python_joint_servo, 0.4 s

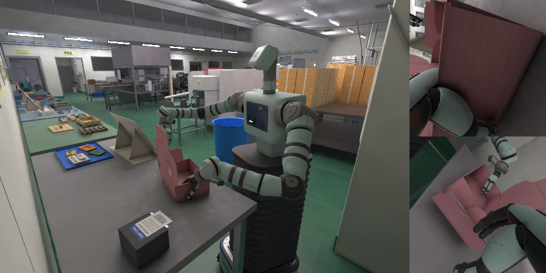R joints 43 60 -26 80 135 -95 -54, 511 -300 129, 20 11 -97, -9 99 9, 50, tips 13 8 105, 17 71 106, 4 71 106. L joints 35 40 -40 102 68 -59 -32, 505 107 23, 51 4 -86, -9 100 0, 34, tips 12 -16 105, 18 -63 105, 3 -62 105. Torso joints 292. Base. Camera 702 858 545, -34 -89 -31, -93 36 -1
right.servo_j([0.753, 1.039, -0.454, 1.395, 2.361, -1.666, -0.944])
right.gripper.move(0.050)
right.move_thumb(0.013, 0.008, 0.105)
right.move_index(0.017, 0.071, 0.106)
right.move_middle(0.004, 0.071, 0.106)
left.servo_j([0.610, 0.691, -0.702, 1.774, 1.182, -1.025, -0.551])
left.gripper.move(0.034)
left.move_thumb(0.012, -0.016, 0.105)
left.move_index(0.018, -0.063, 0.105)
left.move_middle(0.003, -0.062, 0.105)
torso.move(0.292)
base.move(0.000, 0.000, 0.000)

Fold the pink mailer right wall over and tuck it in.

right.servo_j([0.759, 1.035, -0.458, 1.387, 2.359, -1.669, -0.943])
right.move_thumb(0.013, 0.007, 0.104)
right.move_middle(0.004, 0.070, 0.106)
left.servo_j([0.592, 0.680, -0.704, 1.770, 1.137, -1.002, -0.564])
left.gripper.move(0.033)
left.move_thumb(0.012, -0.017, 0.105)
left.move_index(0.018, -0.062, 0.105)
base.move(0.000, 0.000, -0.001)
